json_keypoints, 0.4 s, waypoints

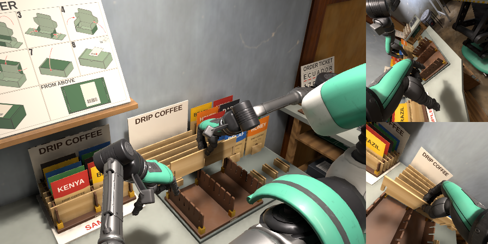R 489 46 177, 13 -1 -99, 99 -1 13, 0, tips 15 40 124, 23 54 125, 6 54 125, -10 42 56, -22 42 51. L 384 284 183, 17 -1 -98, 1 100 -1, 72, tips 15 12 123, 15 -105 124, 6 -44 75, -10 -40 66, -21 -39 59. Base. Camera -143 596 784, 69 -50 -52, -58 -81 2
{"right": {"points": [473.3, 46.5, 295.8, 479.2, 45.7, 175.5, 499.0, 45.6, 178.2], "thumb": [15.0, 39.8, 123.8], "index": [22.8, 53.6, 125.4], "middle": [6.2, 53.6, 124.8], "ring": [-10.4, 42.1, 56.2], "little": [-21.6, 41.6, 51.1]}, "left": {"points": [363.3, 284.9, 301.5, 384.4, 329.9, 183.1, 383.8, 238.2, 183.6], "thumb": [14.5, 12.1, 122.9], "index": [15.2, -105.4, 123.8], "middle": [6.1, -43.8, 74.7], "ring": [-10.0, -40.1, 65.6], "little": [-21.3, -39.0, 59.1]}, "base": [0.0, 0.0, 0.000]}

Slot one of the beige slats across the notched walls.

{"right": {"points": [374.3, 48.1, 289.7, 378.8, 47.2, 169.3, 399.0, 47.0, 171.8], "thumb": [17.2, 57.5, 116.7], "index": [21.0, 43.9, 121.5], "middle": [5.5, 45.3, 121.1], "ring": [-10.2, 42.0, 56.2], "little": [-21.0, 41.0, 51.8]}, "left": {"points": [363.3, 284.9, 301.6, 384.4, 329.9, 183.1, 383.9, 238.3, 183.7], "thumb": [14.6, 12.4, 123.3], "index": [15.1, -105.6, 123.8], "middle": [6.1, -43.8, 74.6], "ring": [-10.1, -40.3, 64.9], "little": [-21.0, -39.0, 59.1]}, "base": [0.1, 0.0, 0.000]}
